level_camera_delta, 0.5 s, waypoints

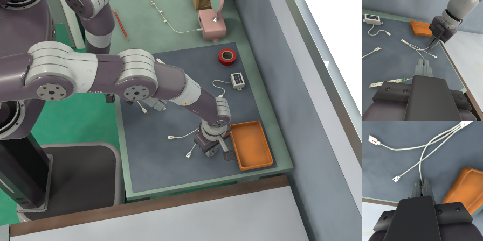R 101 1074 510, 0 100 0, 81 0 59, 10. L -50 993 621, 81 46 -36, -28 -22 -93, 3. Base. Camera 1086, 1 87 50, 100 -1 0

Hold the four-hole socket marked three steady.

R490474505509570483491 L500500500500500500497 B500500500
